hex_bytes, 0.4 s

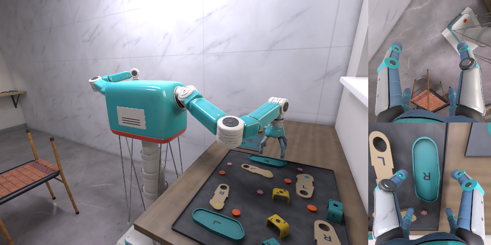R 396 436 808, 1 100 0, 97 -1 24, 109, tips 0 -61 123, 61 0 123, 0 61 123, -61 0 123. L -389 321 1536, 0 100 0, 87 0 -49, 126, tips 0 73 123, 73 0 123, 0 -73 123, -73 0 123. Base. Camera 509, -2 33 94, 100 5 0

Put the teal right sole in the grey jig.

7F77AE82E800800800212800800800800800800800800800800800800800800800800800800000800800800800800800800800800800800800800800800
